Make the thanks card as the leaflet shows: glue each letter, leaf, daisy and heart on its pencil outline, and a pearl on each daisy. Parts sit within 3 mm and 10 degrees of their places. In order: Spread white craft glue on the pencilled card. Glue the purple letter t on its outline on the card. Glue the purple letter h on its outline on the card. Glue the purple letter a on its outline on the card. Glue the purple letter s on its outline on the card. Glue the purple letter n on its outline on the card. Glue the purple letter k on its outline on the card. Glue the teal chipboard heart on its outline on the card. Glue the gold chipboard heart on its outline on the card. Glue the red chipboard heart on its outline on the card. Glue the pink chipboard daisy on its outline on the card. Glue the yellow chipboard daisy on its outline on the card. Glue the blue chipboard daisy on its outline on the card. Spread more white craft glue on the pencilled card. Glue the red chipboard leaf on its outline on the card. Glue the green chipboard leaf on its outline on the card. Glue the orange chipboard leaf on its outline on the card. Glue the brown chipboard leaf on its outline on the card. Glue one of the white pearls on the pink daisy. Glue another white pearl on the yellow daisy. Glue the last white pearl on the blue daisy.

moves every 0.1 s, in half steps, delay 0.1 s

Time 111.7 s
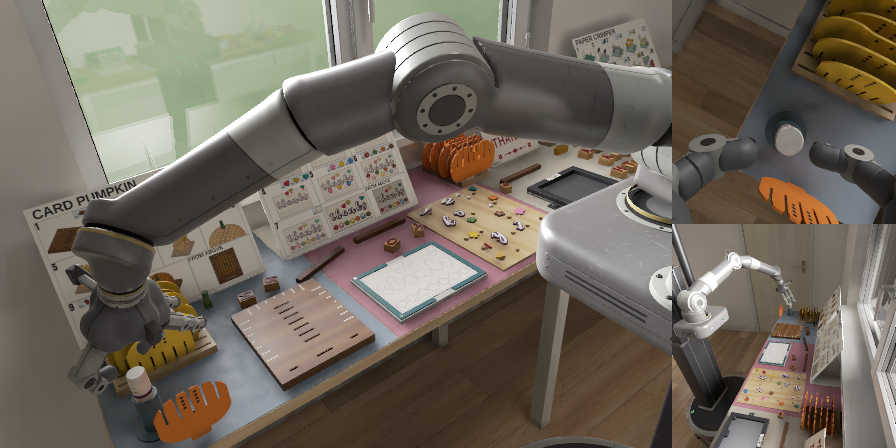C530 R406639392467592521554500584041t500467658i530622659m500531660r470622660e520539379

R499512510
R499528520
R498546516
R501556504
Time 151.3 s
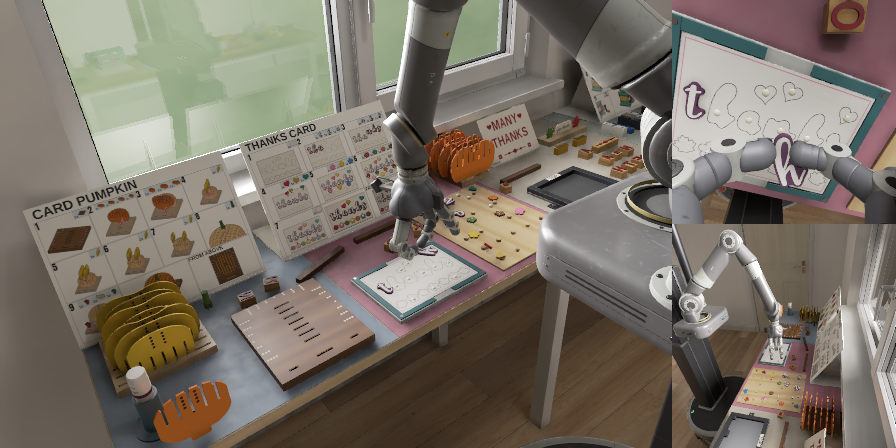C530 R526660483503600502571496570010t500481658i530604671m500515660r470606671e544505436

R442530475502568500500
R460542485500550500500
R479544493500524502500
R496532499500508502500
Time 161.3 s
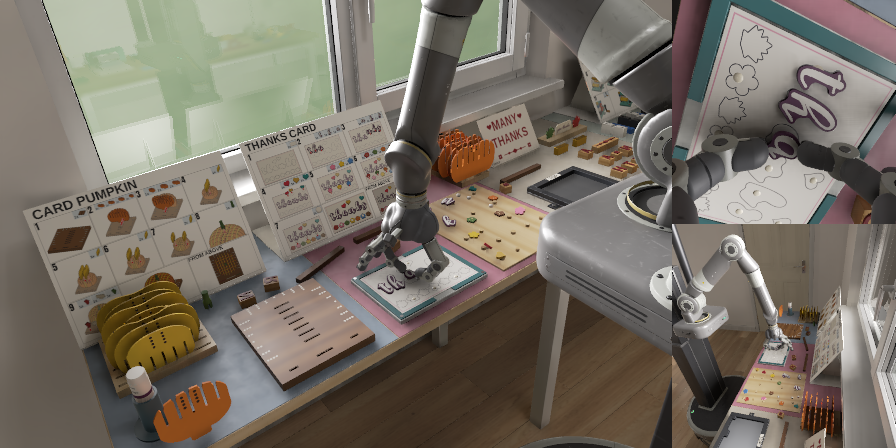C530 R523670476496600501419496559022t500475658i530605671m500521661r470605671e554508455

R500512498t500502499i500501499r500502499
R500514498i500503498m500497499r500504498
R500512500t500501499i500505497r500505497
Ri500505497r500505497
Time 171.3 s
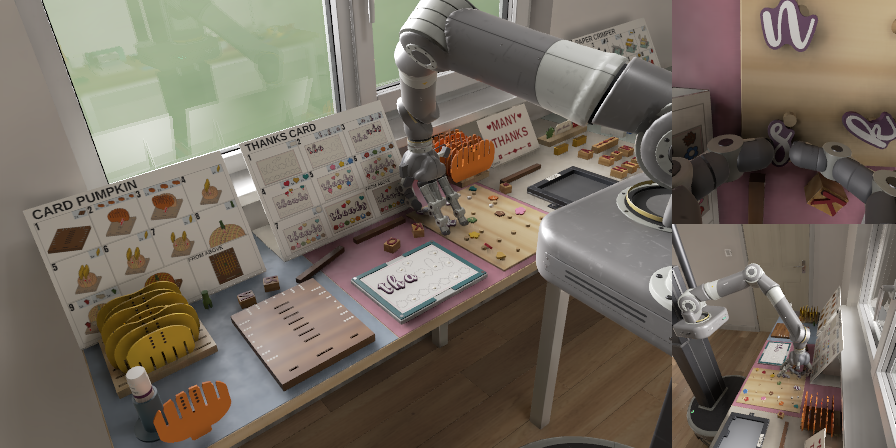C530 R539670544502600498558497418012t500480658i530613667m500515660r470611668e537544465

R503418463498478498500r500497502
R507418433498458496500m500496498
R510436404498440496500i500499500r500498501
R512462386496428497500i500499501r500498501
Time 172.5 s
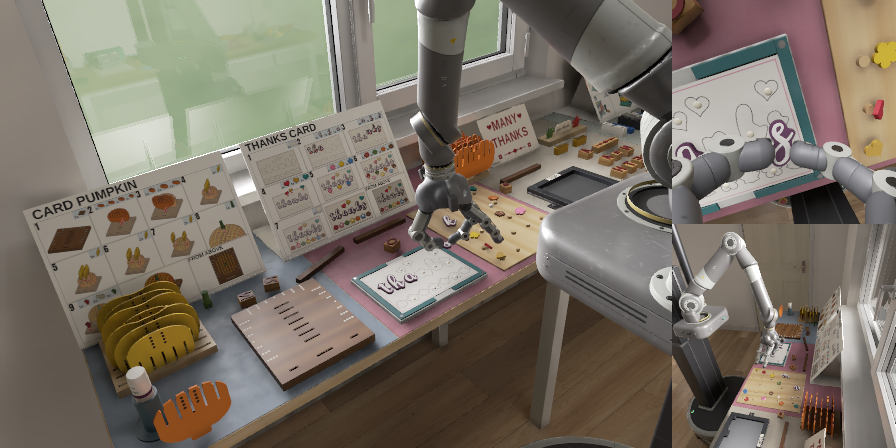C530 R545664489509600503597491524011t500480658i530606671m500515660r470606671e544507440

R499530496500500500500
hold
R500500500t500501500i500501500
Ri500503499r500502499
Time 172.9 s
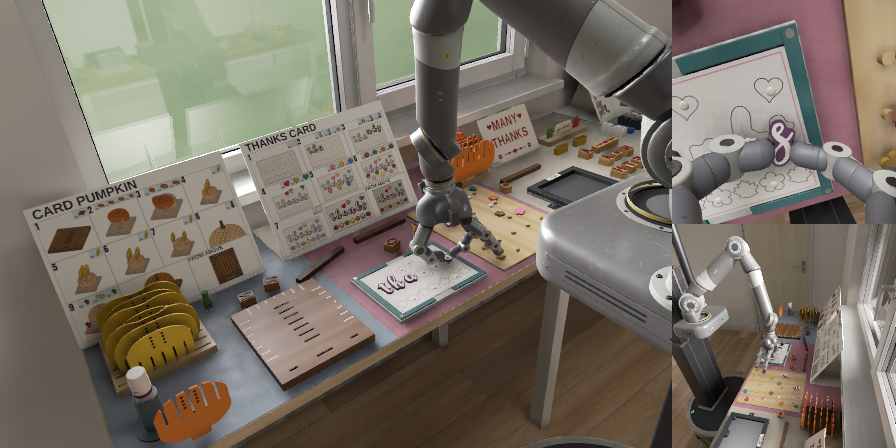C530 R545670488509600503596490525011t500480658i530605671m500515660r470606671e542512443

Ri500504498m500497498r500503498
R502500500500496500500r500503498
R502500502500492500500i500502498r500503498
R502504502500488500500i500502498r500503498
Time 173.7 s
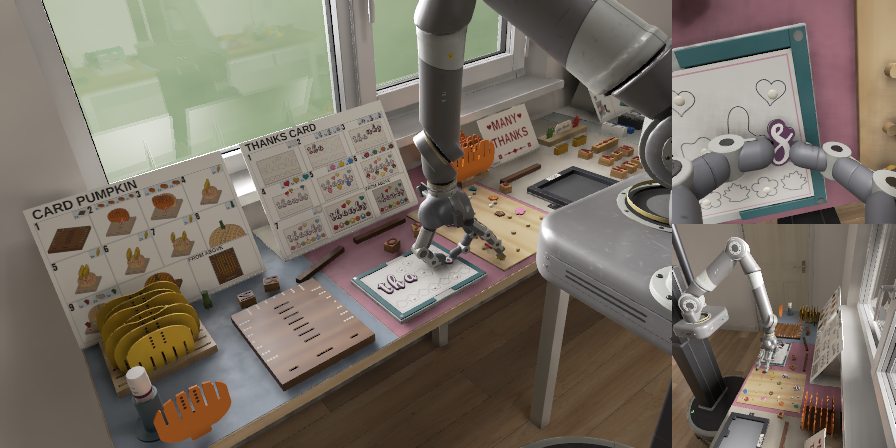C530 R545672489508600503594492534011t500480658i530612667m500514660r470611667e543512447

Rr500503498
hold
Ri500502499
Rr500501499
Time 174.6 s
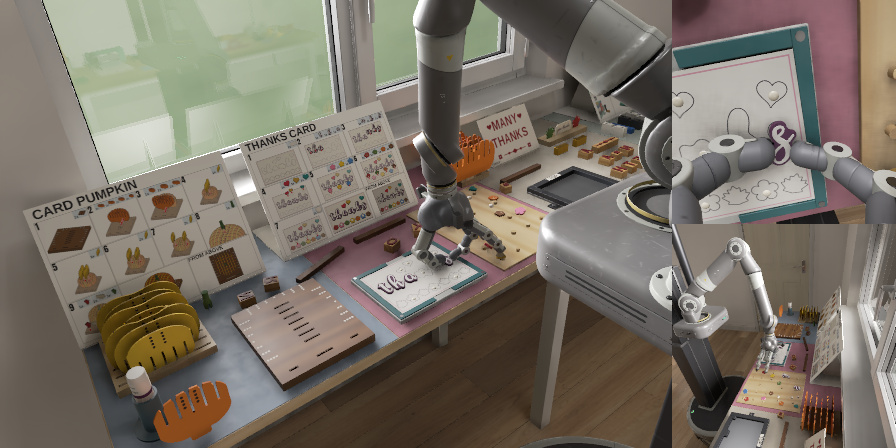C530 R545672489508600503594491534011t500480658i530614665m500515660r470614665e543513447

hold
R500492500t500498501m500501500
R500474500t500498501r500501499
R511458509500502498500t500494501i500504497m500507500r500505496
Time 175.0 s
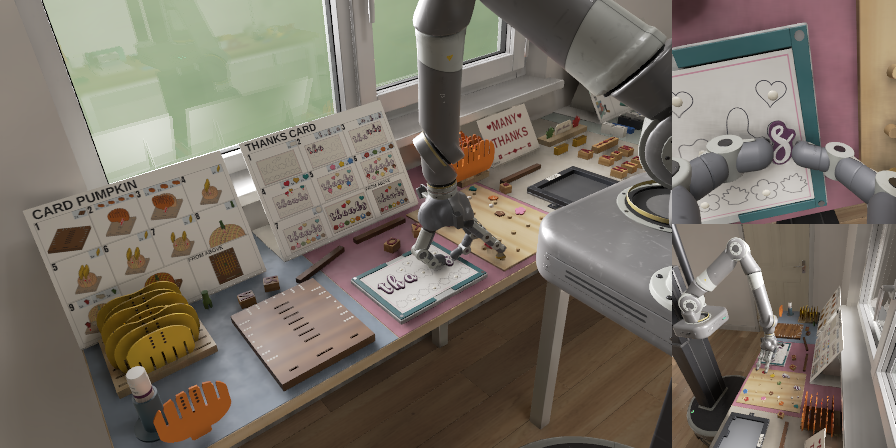C530 R545672489508600503594491534014t500479657i530614665m500517660r470615665e543513447

R531452522501504496500t500496500i500507495
R557460537501508492500i500509494r500509492
R587480547498512488500i500507495r500505496
R581494568498512488500i500504497r500505496
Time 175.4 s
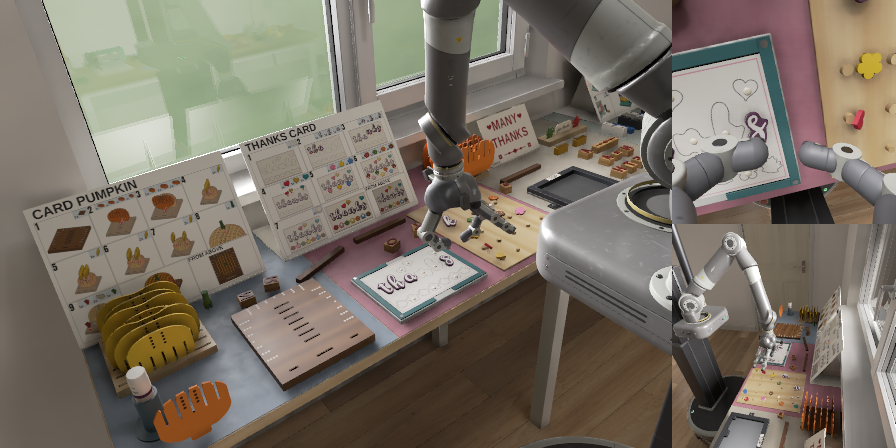C530 R552662493511599503594488531025t500475658i530620661m500523660r470619662e546508443

R549500597501510490500r500505496e496538549
R517502617501508490500i500501499
R496500624499508492500i500501499
R484500623499506494500i500502498
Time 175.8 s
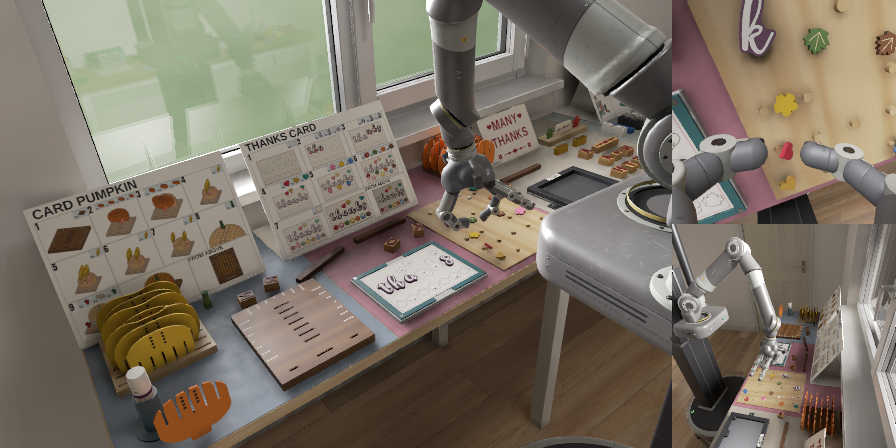C530 R564662510518598502595482524026t500474658i530623658m500524660r470623659e546515453

R482500623501504494500
R481502615501504494500
R481502605501504496500
R487504586502504498500
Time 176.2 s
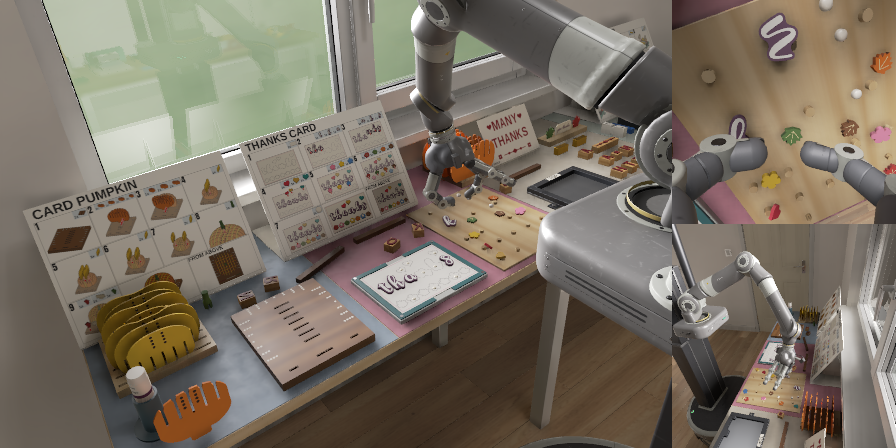C530 R561662540525597499595476519026t500474658i530623659m500524660r470624657e543531465

R494508563502502498500
R497508539i500503497
R498504516502500500500
hold
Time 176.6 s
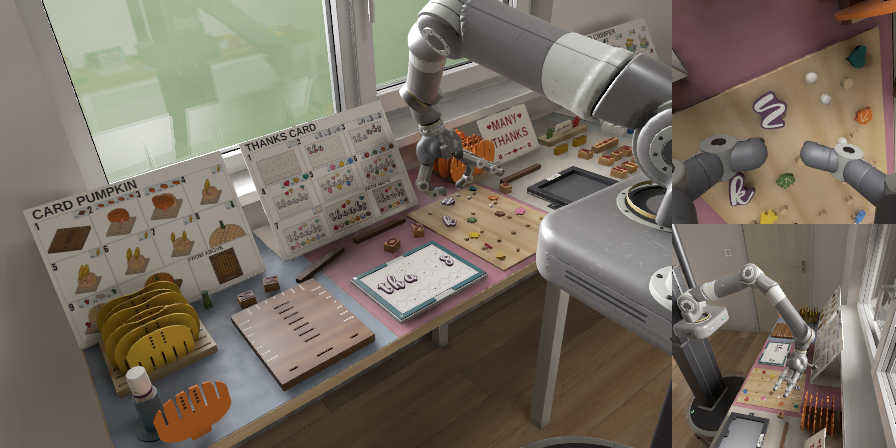C530 R559663555527596499595474517026t500474658i530623659m500524660r470624657e545542473

hold
R500510500502502502500
R500524502
R502532500500500502500
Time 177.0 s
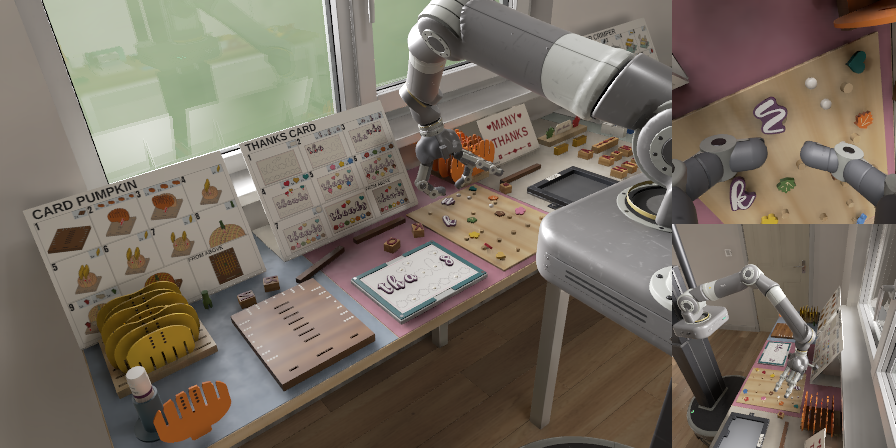C530 R559664555526596500595474516026t500474658i530622659m500524660r470624657e545543473

R500534500
R500528500
R500520500
R500508500
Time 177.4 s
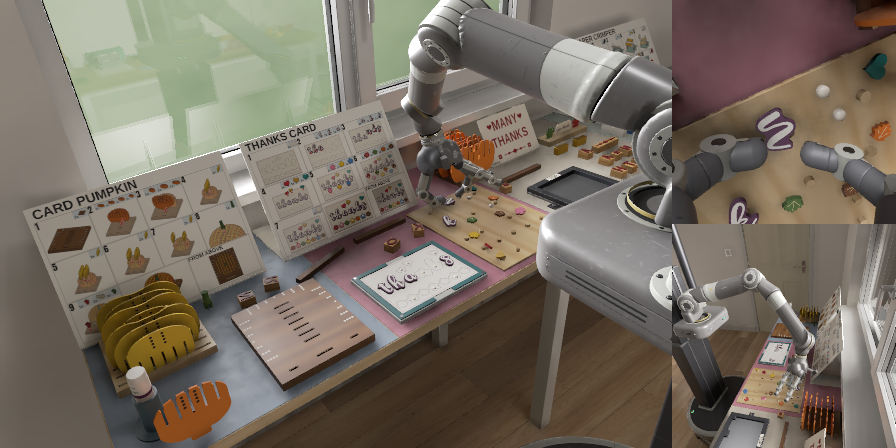C530 R559671555526597499595475516026t500474658i530622659m500524660r470624657e545547475

hold
hold
Rt500503501i500502498m500496500
Rt500504501m500495500
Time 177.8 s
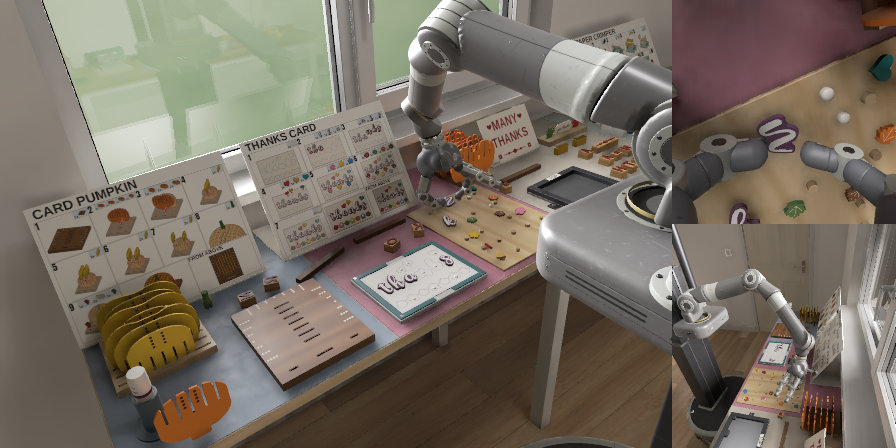C530 R559672555525597500595475516026t500475657i530622659m500524660r470624657e545548475

hold
Rt500498500m500495500
Rm500495500
Rm500495500
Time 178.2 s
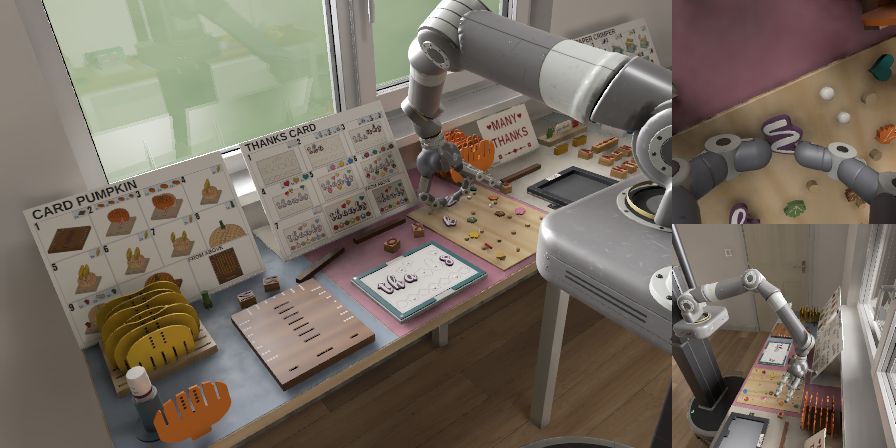C530 R559672555525597500595475516018t500478658i530621660m500519660r470624657e545548475

Rt500502500m500498499r500499501
Rt500506499i500499501m500496498r500495504
Ri500495504r500493506
Ri500493505r500493506
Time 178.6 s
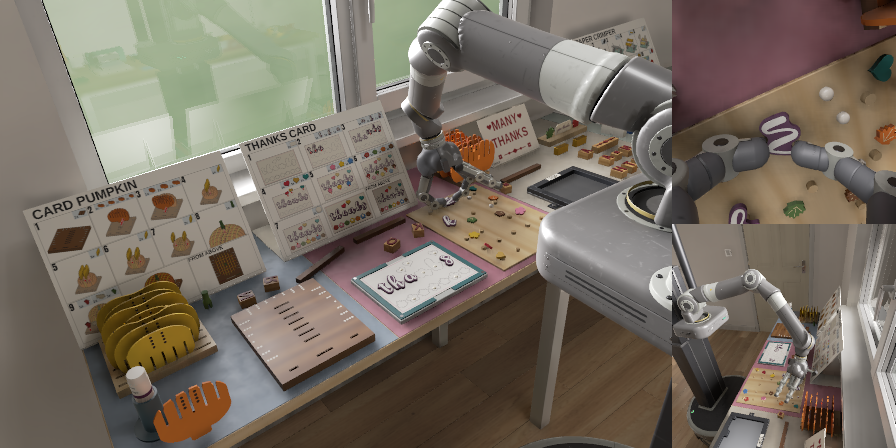C530 R559672555526597500595475516017t500476658i530620661m500516660r470622660e545548475

Ri500493505r500492506
Ri500493505r500492506
Ri500492505r500493505
R500498500i500492505r500493505
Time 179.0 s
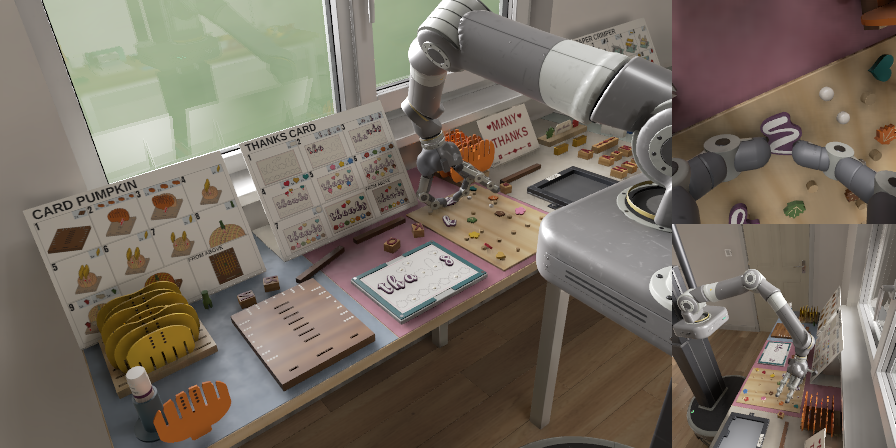C530 R559672555526597500595475516017t500477659i530612667m500517661r470613667e545548475

R500484500
R499466496i500495503r500497502
R499452474500490502500i500496502
R497450444501478504500i500498501r500501499
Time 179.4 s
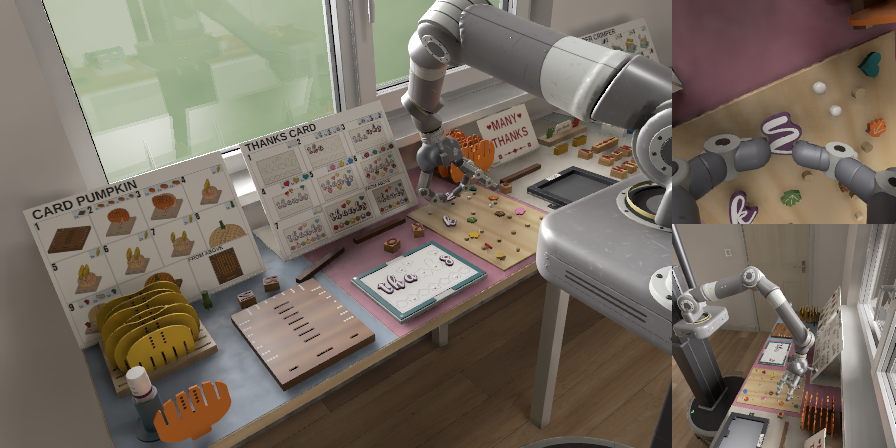C530 R559668555526597500595475517017t500477659i530605671m500517661r470608670e545545474

R499462413499470504500r500501499
R504478393499466504500
R509490380499462504500i500501499m500496498r500499500
R510494372497460504500
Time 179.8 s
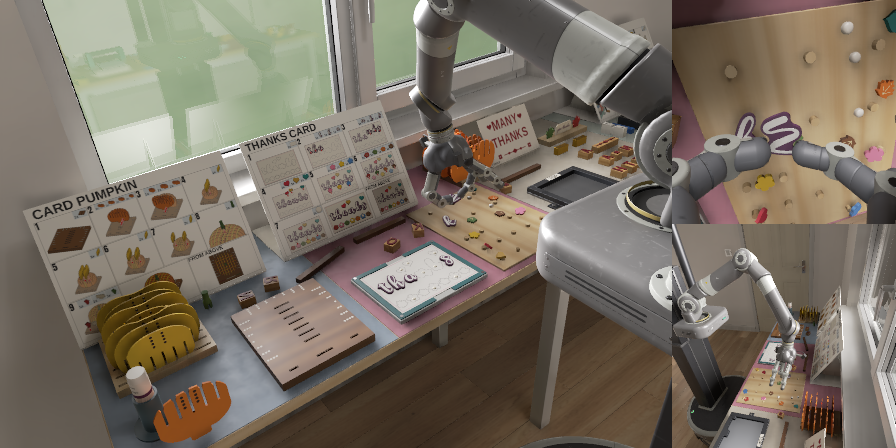C530 R559660535521598506589479540017t500477659i530603672m500517661r470608670e545525462

R507498368497458504500i500501499r500498501
R502500371495456507500
R484500375493446507500
R463500382493438507500
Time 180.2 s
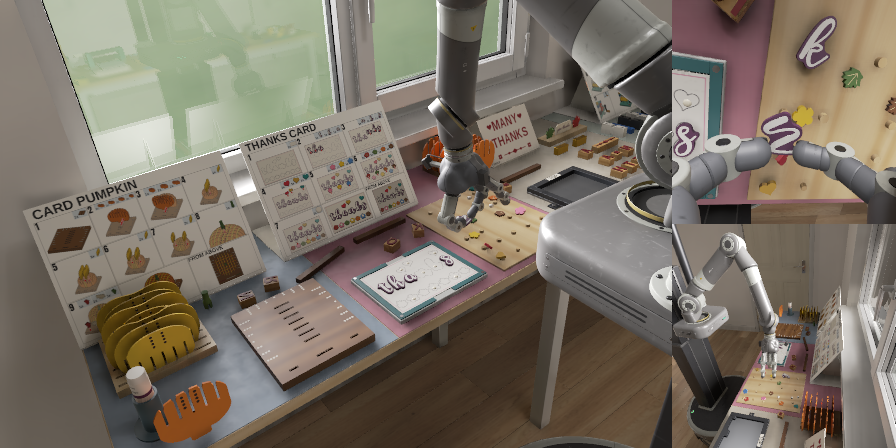C530 R559660506513599510571484569017t500477659i530604671m500517661r470606671e552507451

R429502404491430507500
R403504432489424507500
R405516450487430506500
R420532460488442504500
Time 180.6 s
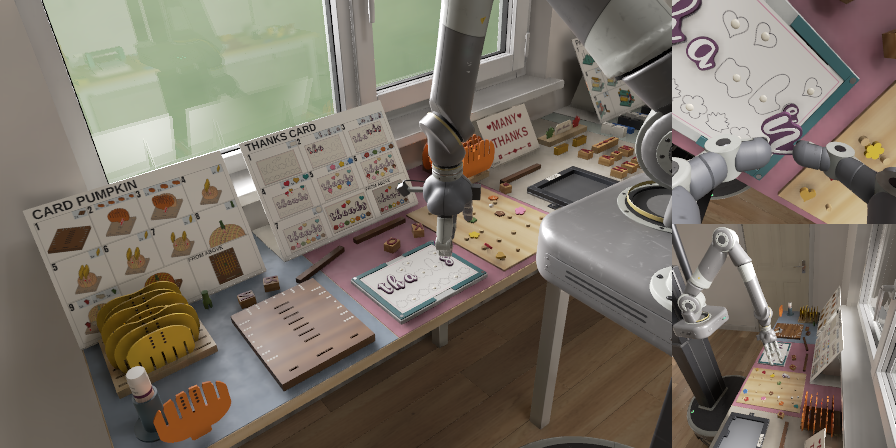C530 R542660487503600509524491597017t500477659i530604671m500517661r470606671e556500446

R452542472492464503500
R478542487496484502500
R495528495
R500512500
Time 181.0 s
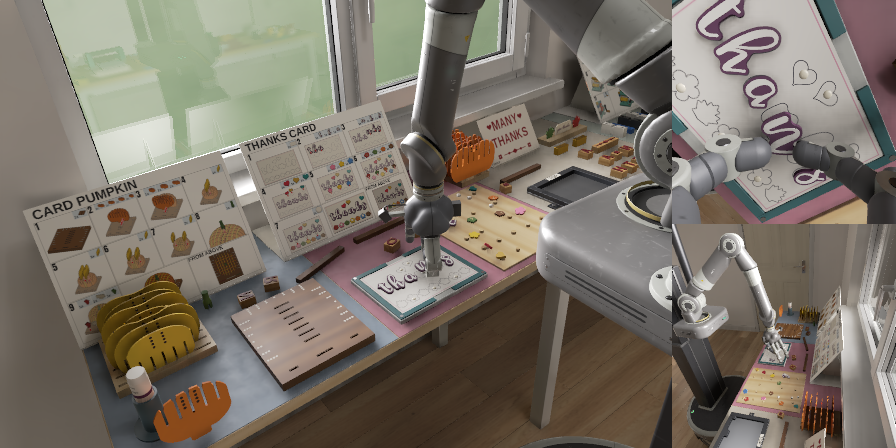C530 R533668481500600505501495600017t500477659i530604671m500517661r470606671e553506450

hold
hold
hold
hold
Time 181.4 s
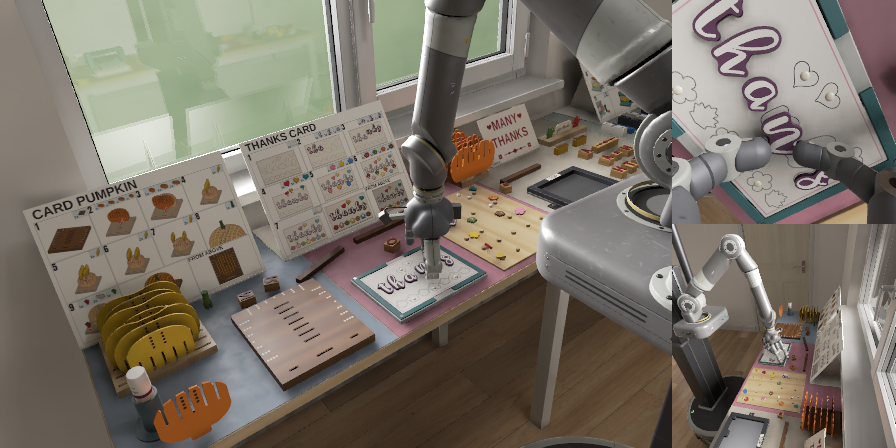C530 R533670481500600504501496600017t500477659i530604671m500517661r470606671e552507452

R500506498502498500500t500503498i500501500
R500512498i500503499m500496498r500501499
R500514498502498500500i500504498m500497498r500503498
R498510500i500505497r500504497
R500506500t500502499i500505497m500497499r500505497
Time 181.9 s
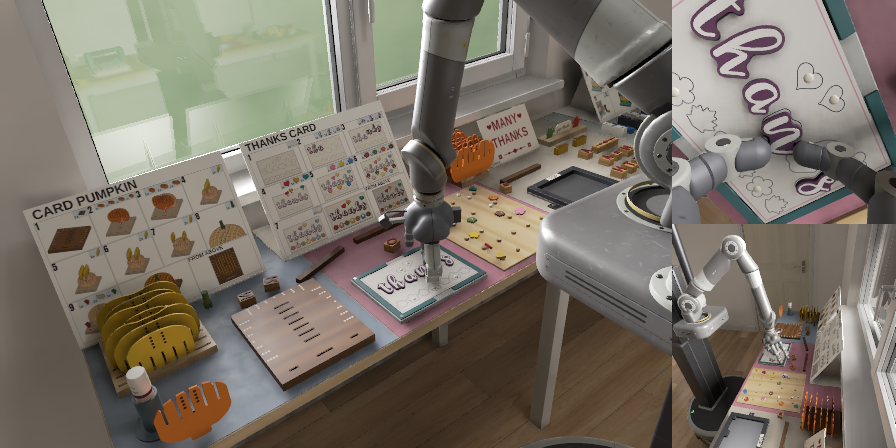C530 R533672481500600505500495600017t500477658i530607670m500518661r470607670e551509452

Ri500505497r500505497
R500502500i500504497r500504497
Ri500503498r500503498
Rm500498499
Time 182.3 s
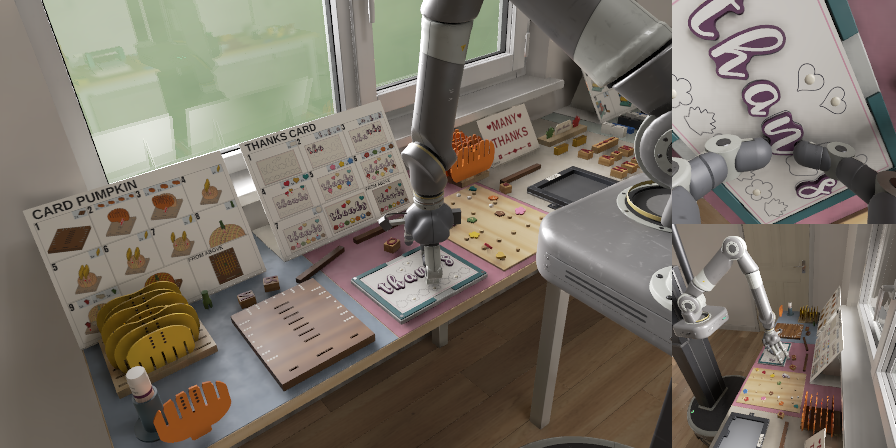C530 R533672481500600506500494600017t500478658i530612667m500518661r470612667e550509452

Rt500501500i500500501m500499500r500500501
Rt500499500i500498502m500501500r500498501
Rt500497500m500502500
Ri500498501m500503500r500498501
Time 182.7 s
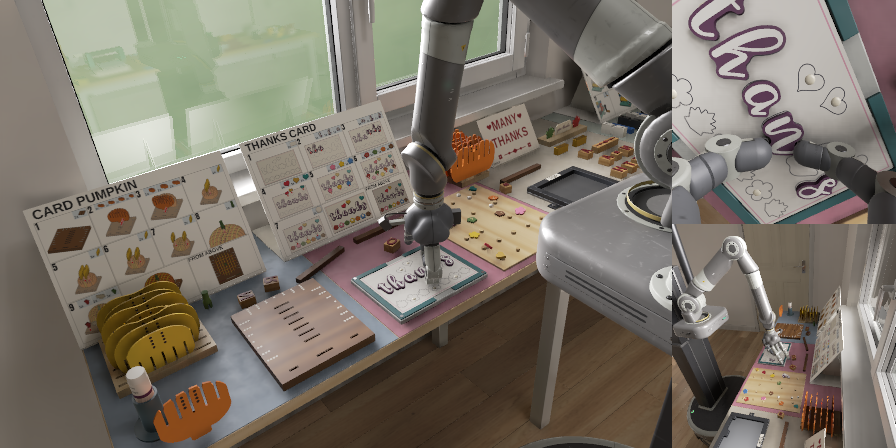C530 R533672481500600506500494600017t500478658i530614666m500518661r470614666e550509452

Rt500497500i500500499
Ri500499500
Ri500500499
R500498500t500498501i500500499
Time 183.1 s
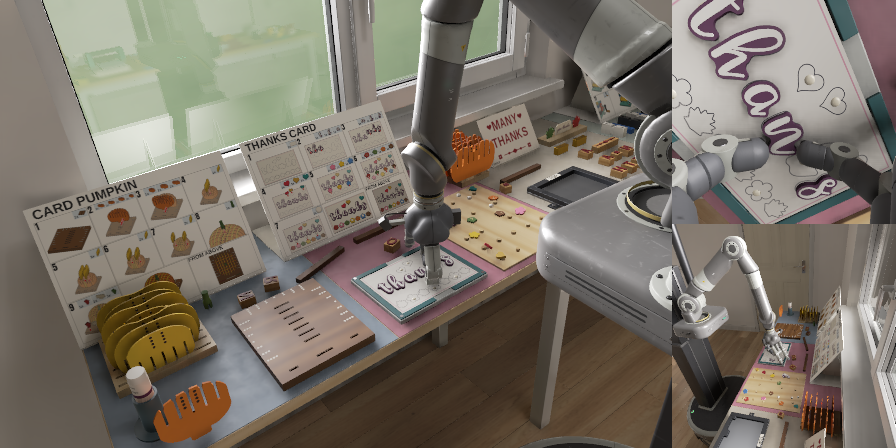C530 R533672481500600506500494600022t500476658i530609670m500521661r470612667e550509452

R500482500i500500499
R500462500t500501500i500520484m500498499r500512490
R500434502500502500500t500503499i500520485m500497498r500510492
R503412506500504498500t500504500i500521484m500499499r500511491
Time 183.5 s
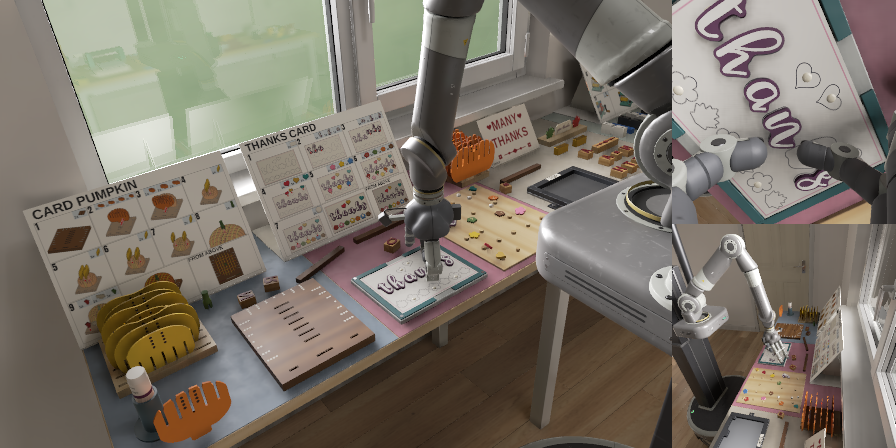C530 R533670481500600506500494600024t500474658i530602674m500521661r470612667e552506450

R506394513500510498500t500502499i500511491m500498499r500503498
R507384523498518500500i500505496r500499502
R514384543498534500500t500501500i500505496m500501500r500502499
R520394562498548498500
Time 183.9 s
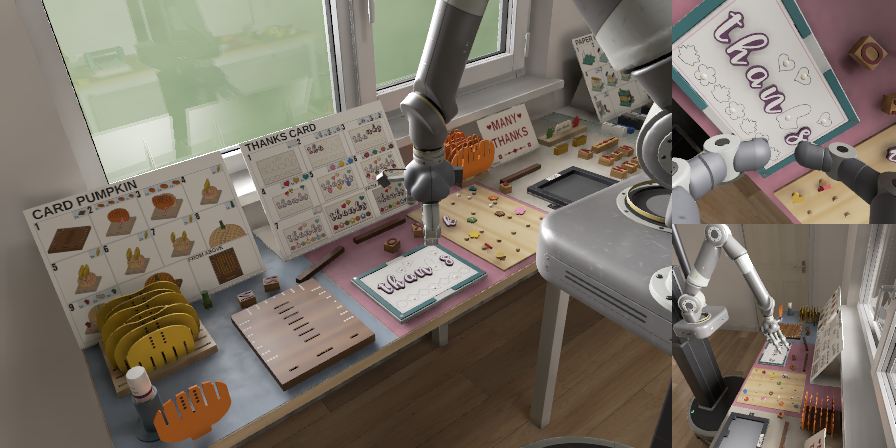C530 R534649483500600506506494600018t500477658i530621660m500519660r470623658e563492438

R529420583498566498500i500503497
R533448603496580499500t500501500
R539476614496588501500
R539500616498590500500i500504497
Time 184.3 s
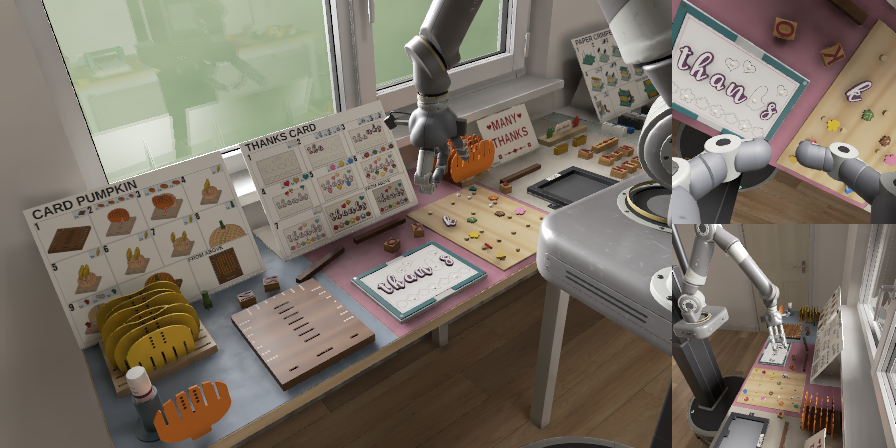C530 R540628501502600504553496585019t500478658i530622659m500520660r470625657e569489435

R538526610500586500500e465552571
R538552604500580500500i500503497e464564579
R531580585500566502500i500501499
R522602564502548502500
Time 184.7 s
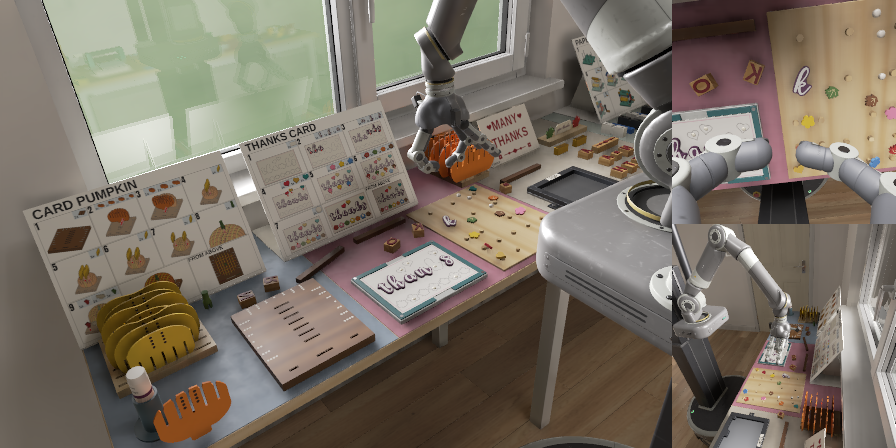C530 R549633525503600500594497533018t500478658i530625657m500520660r470625657e561500451

R513608539504530501500
R508602519504516501500
R505580507
R500556502502502500500
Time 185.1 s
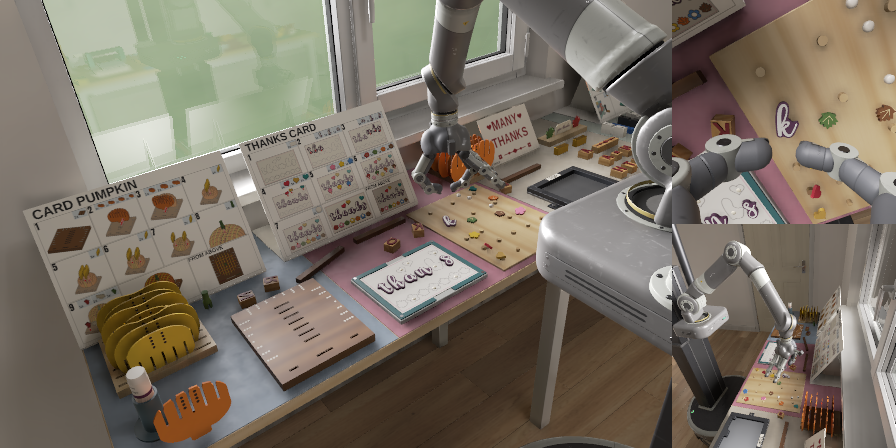C530 R552655535502600499600498507018t500478658i530625657m500520660r470625657e555517465

R500530498
hold
R500500500
hold
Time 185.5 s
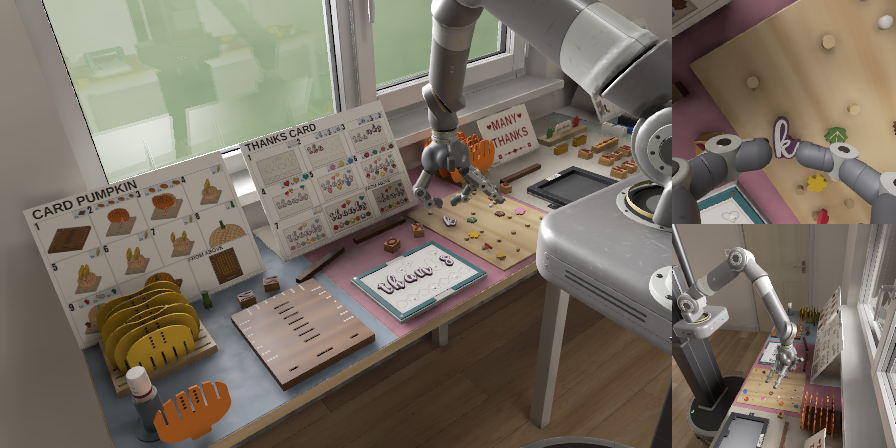C530 R553663535503600499600497506018t500478658i530625657m500520660r470625657e554522468

R500502500
R500512500
R500524500
R500532502
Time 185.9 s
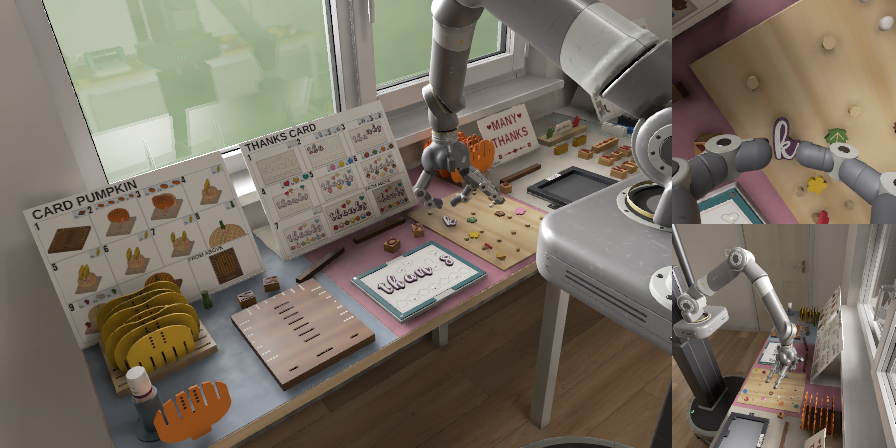C530 R553664535502600500600498506018t500478658i530625657m500520660r470625657e553522468

R500534502
R500528500
R500518500
R500510500
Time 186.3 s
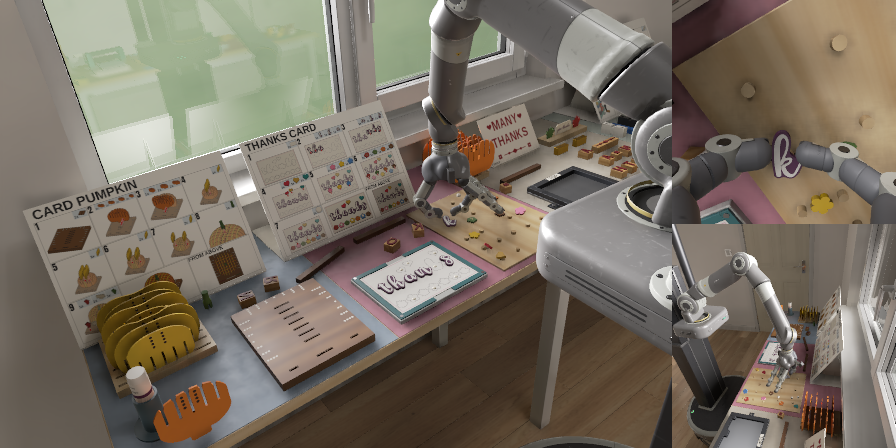C530 R552671536502600500600498506018t500478658i530625657m500520660r470625657e553527471

hold
hold
Rt500504500m500496500
Rt500505500m500495500
hold
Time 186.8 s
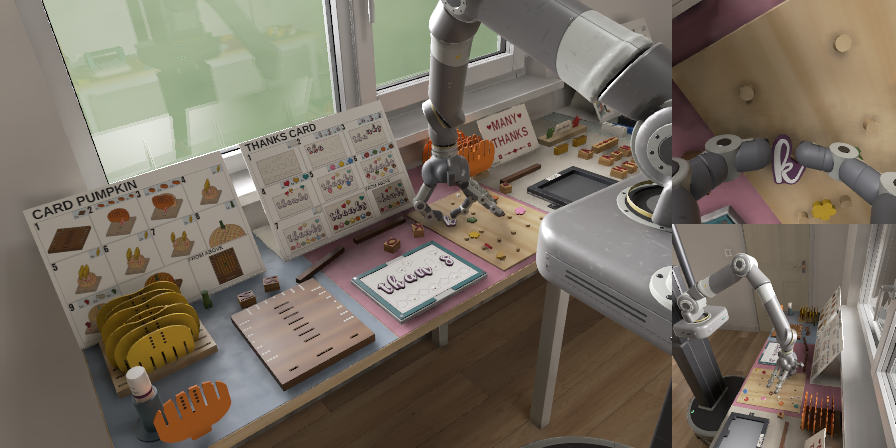C530 R552672536502600500600498506018t500479658i530625657m500519660r470625657e553528472

Rt500504500m500495500
Rt500503500m500495500
Rt500499500m500499500
Rt500501498i500496504m500496497r500498502
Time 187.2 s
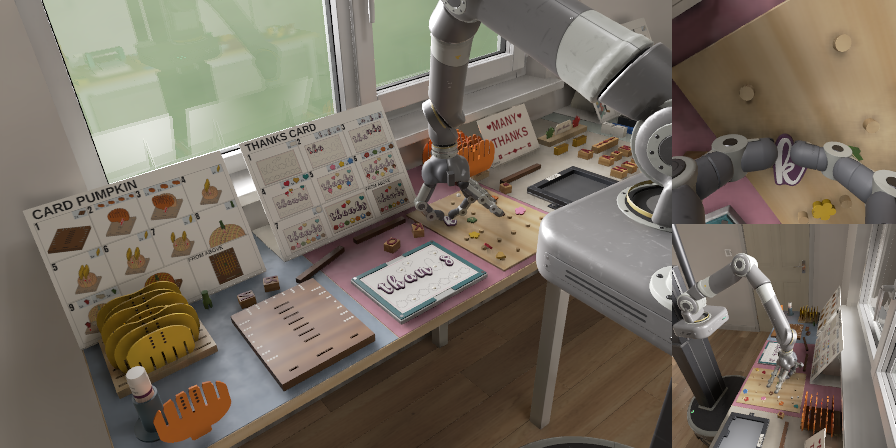C530 R552672536502600500600498506009t500483658i530625657m500515661r470625657e553528472

Ri500493506r500493506
Rt500504498i500493506m500494497r500492507
Ri500492506m500495498r500491507
Ri500492506r500492506
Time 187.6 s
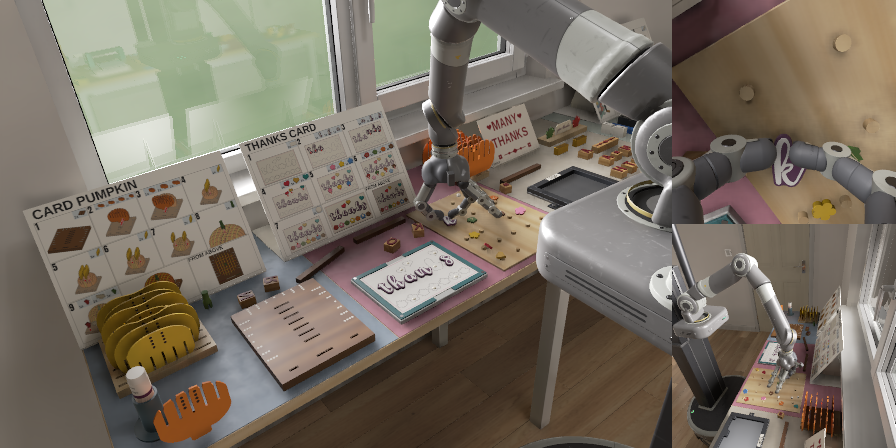C530 R552672536502600500600498506009t500482658i530620661m500514660r470620661e553528472

Ri500492506
Ri500492505r500493505
R502498500t500503498i500492505r500494504
R502484500
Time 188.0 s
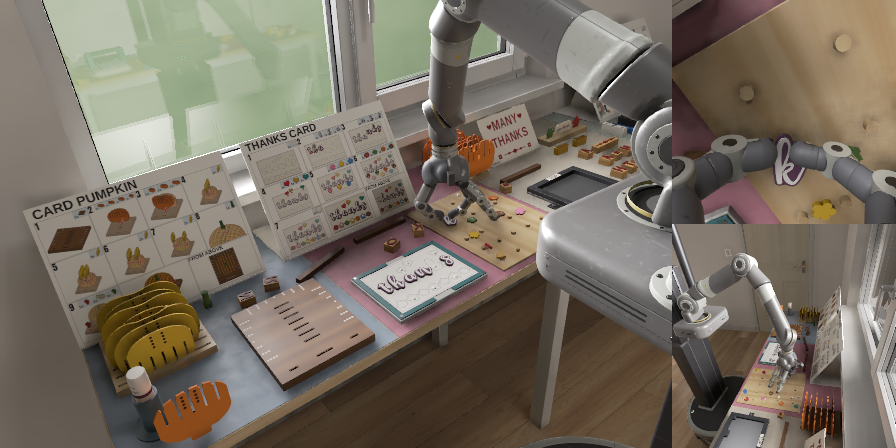C530 R552672536502600500600498506009t500482658i530611668m500515660r470612667e553528472

R499468496i500494503r500498501
R500452482502496500500t500503499i500496502r500499500
R501442462500494500500i500498501r500499500
R507450427500492500500r500498501
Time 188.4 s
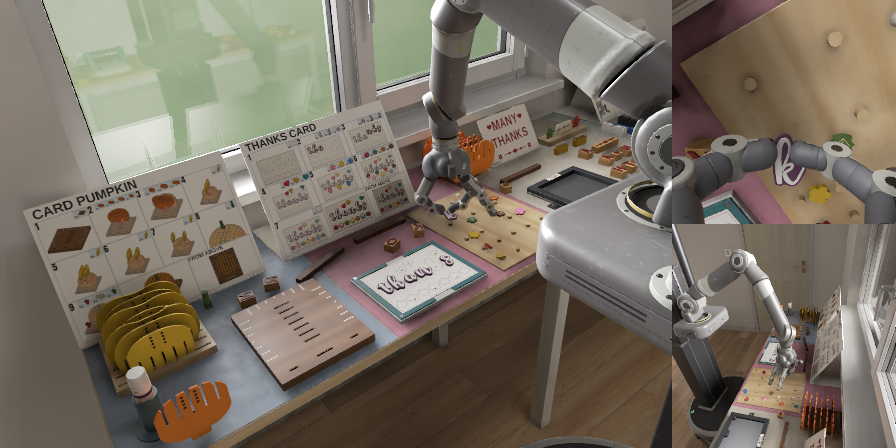C530 R553666534502600501600498507009t500482658i530603672m500515660r470607670e553522468

R513466399500490500500
R517480383500488498500
R517488379498488498500t500503498i500501499
R501494381498486498500
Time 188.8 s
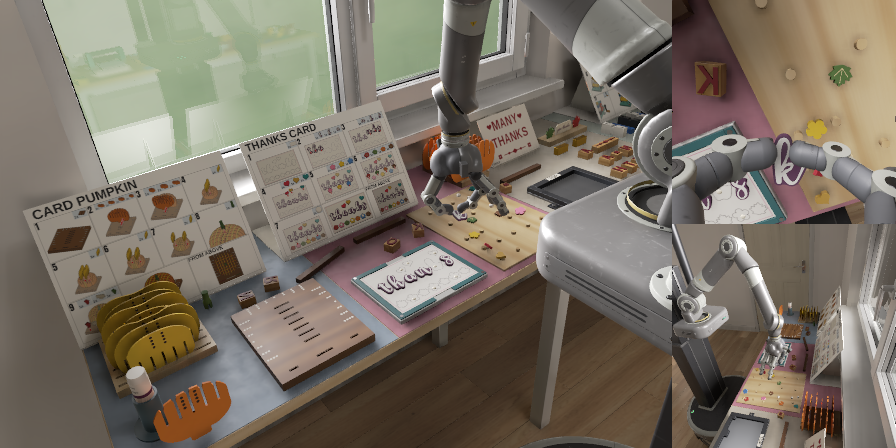C530 R555657514502600502599498515009t500482658i530603672m500514660r470605671e556507456

R478498392500482498500
R437508431500478498500
R404518476498478496500
R409538498498482496500
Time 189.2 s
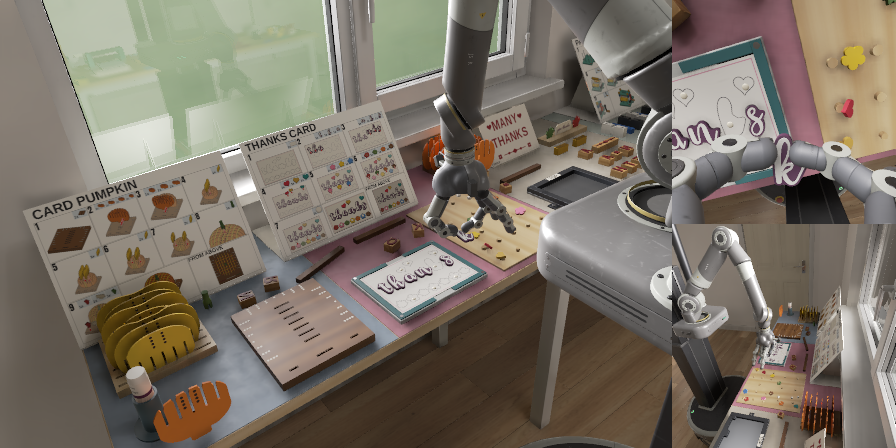C530 R549657492502600502596497528009t500482658i530604671m500514660r470605671e555501445

R435554498500486498500
R467552496500492502500
R488540498
R498522500
